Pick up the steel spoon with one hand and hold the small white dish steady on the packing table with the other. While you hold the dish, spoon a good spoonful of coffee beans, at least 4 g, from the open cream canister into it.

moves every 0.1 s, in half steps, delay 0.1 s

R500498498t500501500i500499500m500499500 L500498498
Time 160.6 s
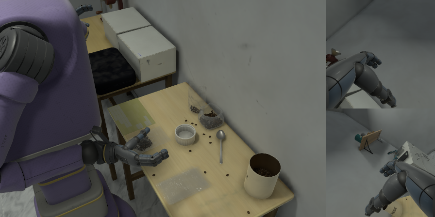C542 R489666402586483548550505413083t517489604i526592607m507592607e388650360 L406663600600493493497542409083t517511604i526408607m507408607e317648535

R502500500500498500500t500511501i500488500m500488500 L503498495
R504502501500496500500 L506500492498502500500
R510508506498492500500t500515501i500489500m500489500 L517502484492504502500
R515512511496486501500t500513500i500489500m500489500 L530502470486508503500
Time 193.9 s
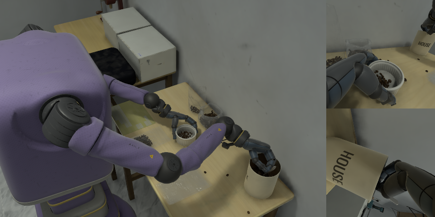C542 R582720418525546414596499527000t518537603i526543604m507543604e497687396 L516747488526569432407501464082t517509604i526412607m507412607e414707538

R496508509521500503500
R496504509523500503500
R496500507521500503500
R497494505521500503500
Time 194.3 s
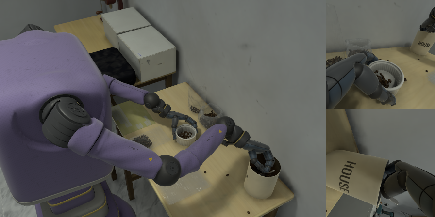C542 R582722420524560423596497528000t518537603i526543604m507543604e496688395 L516747488526569432407501464082t517509604i526412607m507412607e414707538

R498488499523502503500e505492485
R500482492524504505500
R501476485526504506500
R502474481527504508500
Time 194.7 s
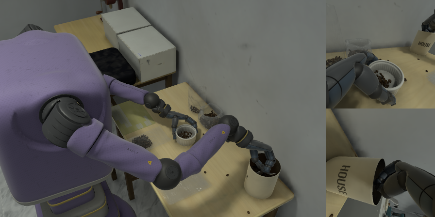C542 R582721420520573434597496525000t518537603i526543604m507543604e496687391 L516747488526569432407501464082t517509604i526412607m507412607e414707538

R501478479527504508500
R502480481527504508500
R501482479525504509500
R502486481525504509500
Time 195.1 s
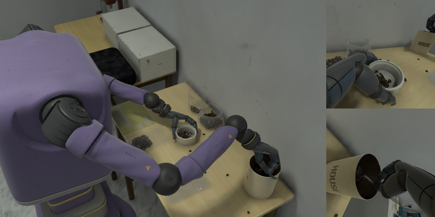C542 R583717416513586450598497521000t518537603i526543604m507543604e496686385 L516747488526569432407501464082t517509604i526412607m507412607e414707538

R500490482526504506500
R500492482526502506500
R500492484528502506500
R501494485528502504500
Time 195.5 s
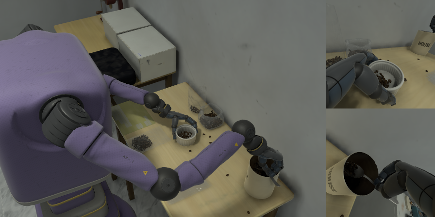C542 R583715412507595468598498519000t518537603i526543604m507543604e495685380 L516747488526569432407501464082t517509604i526412607m507412607e414707538

R499496486528500504500
R499496486528500504500
R499492486528500504500
R499488486528500504500
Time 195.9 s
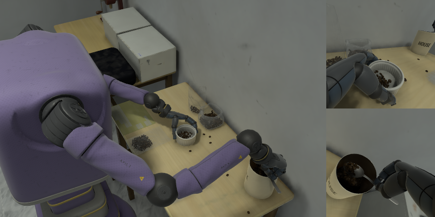C542 R583715409504599489598498518000t518537603i526543604m507543604e494685376 L516747488526569432407501464082t517509604i526412607m507412607e414707538

R499484486528500504500
R499486488526500504500
R498488492526500504500
R493492497526498504500
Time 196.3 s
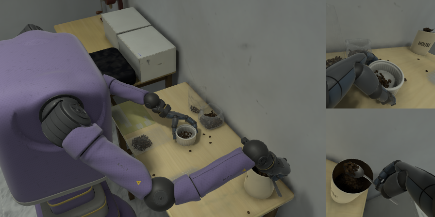C542 R584713407501599510598497517000t518537603i526543604m507543604e492685372 L516747488526569432407501464082t517509604i526412607m507412607e414707538

R484494512521494501500
R473494527515490501500
R462494546506486501500
R453494561500482500500
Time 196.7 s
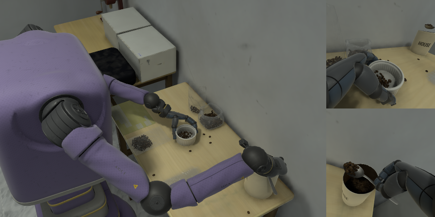C542 R580712411498597524597496522000t518537603i526543604m507543604e490687370 L516747488526569432407501464082t517509604i526412607m507412607e414707538

R448494568498480499500e494512499
R446494568498480499500
R446494566498480500500
R448494566500480500500
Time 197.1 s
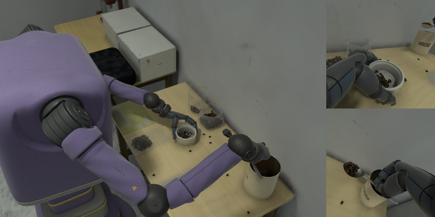C542 R569711426496598522593496537000t518537603i526543604m507543604e488690370 L516747488526569432407501464082t517509604i526412607m507412607e414708538

R448496566500480500500
R450498565498480499500
R453504561498480499500
R454514556500482500500
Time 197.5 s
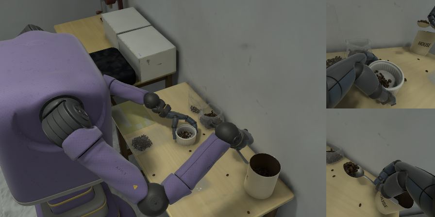C542 R558712440493598520586496551000t518537603i526543604m507543604e487693373 L516747488526569432407501464082t517509604i526412607m507412607e414707538

R459522551500486500500
R462528550500486500500
R464530548500486500500
R462530546498486499500
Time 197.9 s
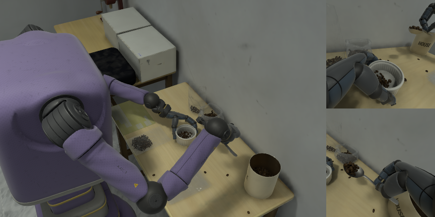C542 R549718451491598518580496560000t518537603i526543604m507543604e486696377 L516747488526569432407501464082t517509604i526412607m507412607e414707538

R462530546498486499500
R464530546500486500500
R464530546500486500500
R464530546500486498500
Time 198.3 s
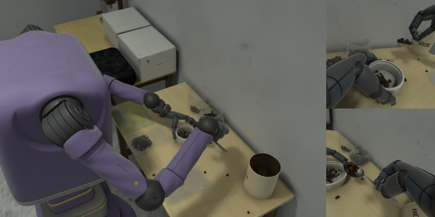C542 R541725461490598516573496568000t518537603i526543604m507543604e484700381 L516747488526569432407501464082t517509604i526412607m507412607e414707538

R465528545500486498500
R466526541498488500500
R476518528498492500500
R486510518500494498500
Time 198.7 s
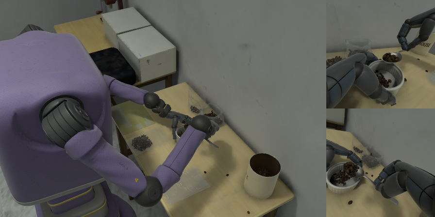C542 R534732471489598514566497575000t518537603i526543604m507543604e482703387 L516747488526569432407501464082t517509604i526412607m507412607e414707538

R492502508
hold
hold
hold
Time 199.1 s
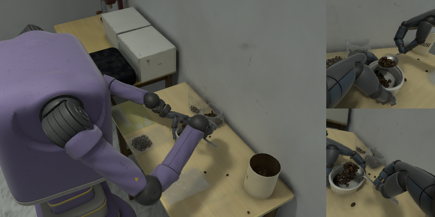C542 R533733472489598514564496577000t518537603i526543604m507543604e482704388 L516747488526569432407501464082t517509604i526412607m507412607e414707538

hold
hold
R500498498
hold
hold
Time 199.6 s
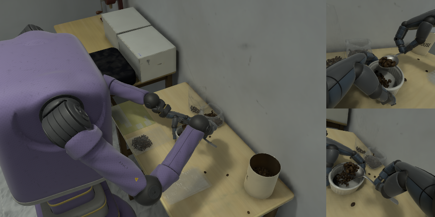C542 R533733472489598514564496576000t518537603i526543604m507543604e482704388 L516747488526569432407501464082t517509604i526412607m507412607e414707538

hold
R498496500497500497500
R496496501494500493500
R495494503489500486500
R493494504481500480500
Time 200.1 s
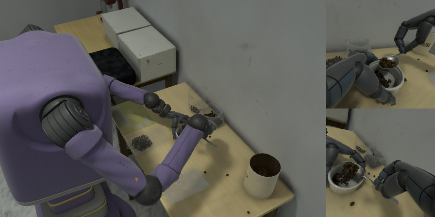C542 R533733472492599512564496577000t518537603i526543604m507543604e482704388 L516747488526569432407501464082t517509604i526412607m507412607e414707538

R491494506478500476500
R491494506478500476500
R489492507478500476500
R490488509478500474500
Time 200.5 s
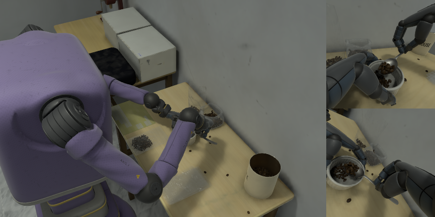C542 R532732473508600496564498577000t518537603i526543604m507543604e482704391 L516747488526569432407501464082t517509604i526412607m507412607e414707538

R490482509478500474500
R486480510478500476500
R486480510478500476500
R486480511478500474500
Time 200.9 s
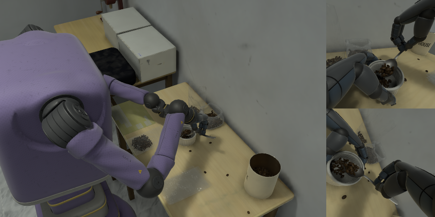C542 R531729474527594479563499577000t518537603i526543604m507543604e483704395 L516747488526569432407501464082t517509604i526412607m507412607e414707538

R485480514478500474500
R485480514478500474500
R482480512478500474500
R482480512478500476500
